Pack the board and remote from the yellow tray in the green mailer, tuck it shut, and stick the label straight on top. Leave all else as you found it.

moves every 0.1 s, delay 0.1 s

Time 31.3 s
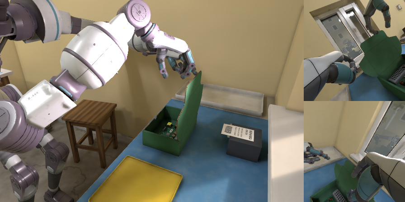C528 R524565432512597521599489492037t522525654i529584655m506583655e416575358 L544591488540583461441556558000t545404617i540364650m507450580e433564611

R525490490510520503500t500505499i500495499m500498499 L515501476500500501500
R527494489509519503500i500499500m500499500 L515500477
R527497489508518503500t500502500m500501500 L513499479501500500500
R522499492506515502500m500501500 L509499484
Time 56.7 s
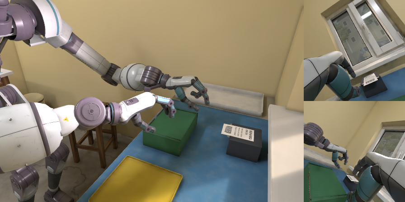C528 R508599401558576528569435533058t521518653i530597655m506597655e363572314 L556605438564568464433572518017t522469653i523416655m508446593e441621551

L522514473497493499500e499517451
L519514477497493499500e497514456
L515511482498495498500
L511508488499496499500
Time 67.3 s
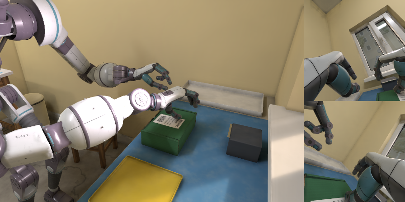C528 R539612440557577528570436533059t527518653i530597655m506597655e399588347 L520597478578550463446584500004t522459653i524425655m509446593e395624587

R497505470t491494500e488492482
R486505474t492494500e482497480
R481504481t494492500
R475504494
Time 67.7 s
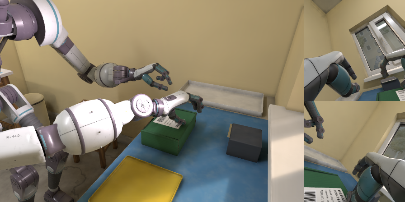C528 R537612430558577528569436533056t520521653i530597655m506597655e393586339 L520598478578550463446584500004t522459653i524425655m509446593e396624587

R471504506
R467505515t500491501
R467505517t502490501
R470505515t504490501
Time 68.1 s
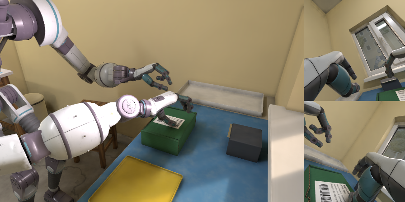C528 R527612432558577528569436533056t516520653i530597655m506597655e387591338 L520598478578550463446584500004t522459653i524425655m509446593e396624587

R475505513t505490501
R484505509t506490501
Rt506490501
Rt506490501
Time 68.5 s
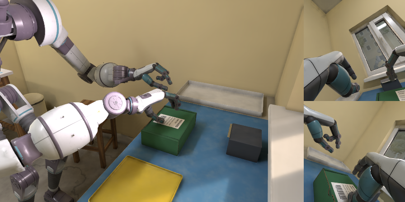C528 R517612437558577527569436534057t518520653i530597655m506597655e381598338 L520597478578550463446584500004t522459653i524425655m509446593e396624587

hold
Rt506489500
Rt506489500
Rt506489500
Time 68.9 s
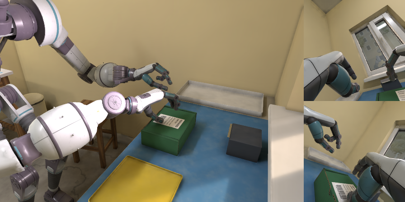C528 R517612437558577527569436534057t520519653i530597655m506597655e381597338 L520598478578550463446584500004t522459653i524425655m509446593e396624587

L501501500
Rt505490500
Rt505490500
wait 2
R500501501
R499495501e500497498
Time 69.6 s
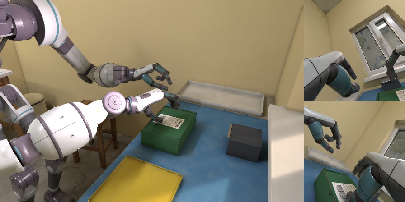C528 R517612437558577527569436534059t523517653i530597655m506597655e381597338 L520598478578550463446584500004t522459653i524425655m509446593e395624587

R495486498t502491501e499492493
R490477494t500496501e496487488
R481471489t497506500e489484481 L500500500
R474468485t496509500e483481476
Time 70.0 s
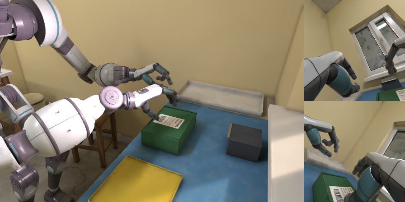C528 R513604435558577528569436533066t525510654i530597655m506597655e379593333 L520598478578550463446584500004t522459653i524425655m509446593e395624587

R469470481t497508499e477481474
R469473481e476481475
R475479486e480484481
R484486491e487488487
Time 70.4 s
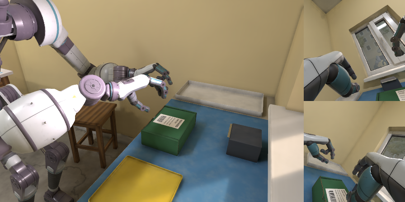C528 R500593428558577527569436533058t522518653i530597655m506597655e370586324 L520598478578550463446584500004t522459653i524425655m509446593e395624587

R493493496t499500500e494493493
Re498497497
R500501500
hold
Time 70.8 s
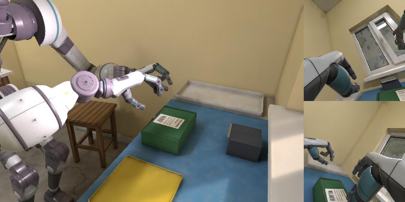C528 R499591427558577528569436533058t521518653i530597655m506597655e369584322 L520598478578550463446584500004t522459653i524425655m509446593e395624586

hold
hold
R508508507
R517516515
R526525524
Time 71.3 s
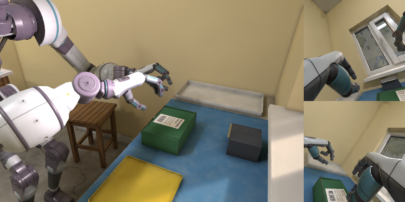C528 R502594429558577528569436533058t521518653i530597655m506597655e371587325 L520598478578550463446584500004t522459653i524425655m509446593e395624586

R529528526500501499500
R525530523e519525528
R517528516
R509522507
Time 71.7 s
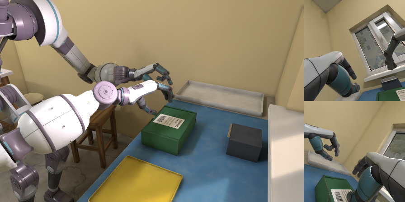C528 R512606439558577528569436533058t521518653i530597655m506597655e379596336 L520598478578550463446584500004t522459653i524425655m509446593e395624586

R502519503
R501514502
R502511505
R506506510
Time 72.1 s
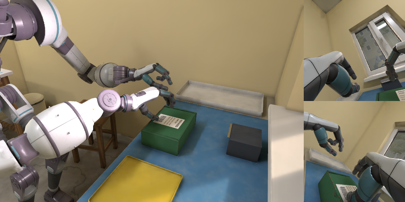C528 R513612440558576527569435533058t521519653i530597655m506597655e379600339 L520598478578550463446584500004t522459653i524425655m509446593e395624586

R509503516
R511502520
R511502520
R510501518t501498501
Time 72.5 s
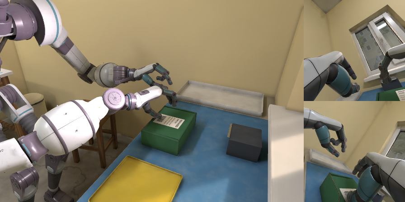C528 R517613447558576528569436533056t521520653i530597655m506597655e384602345 L520598478578550463446584500004t522459653i524425655m509446593e395624586

R508501514t501497501
R505501508e506502507
Rt502497500e502500502
Rt502496500
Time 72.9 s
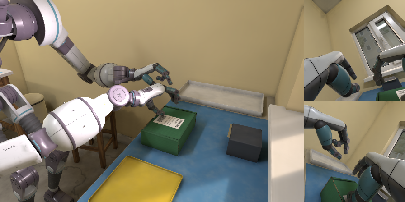C528 R519612451558577527569436533056t521520653i530597655m506597655e387603348 L520598478578550463446584500004t522459653i524425655m509446593e395624586

hold
R500501501
R500497501
R500492501t501496500
R496483498
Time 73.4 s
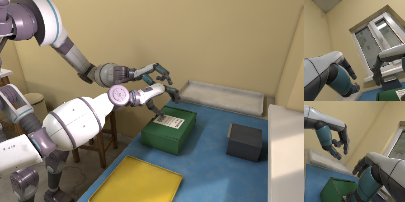C528 R519611451558576527569435533059t522517653i530597655m506597655e387602348 L520598478578550463446584500004t522459653i524425655m509446593e395624586

R490475494t499501500
R481470488t499502500
R473469484e487483475
R468470482e483482472
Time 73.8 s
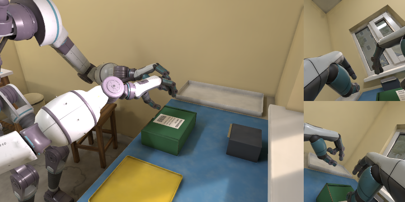C528 R512600447559576527569435533059t521518653i530597655m506597655e384597341 L520598478578550463446584500004t522459653i524425655m509446593e395624586

R469473482t500501500e482483474
R476480486500500501500e485487480
R484487491e490490487
R492494496
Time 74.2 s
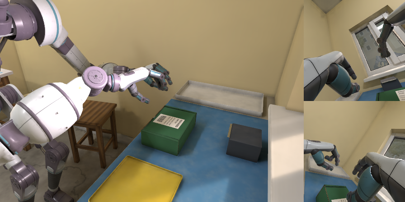C528 R501591441559576527569435532058t521518653i530597655m506597655e378592332 L520598478578550463446584500004t522459653i524425655m509446593e395624587

hold
hold
hold
hold
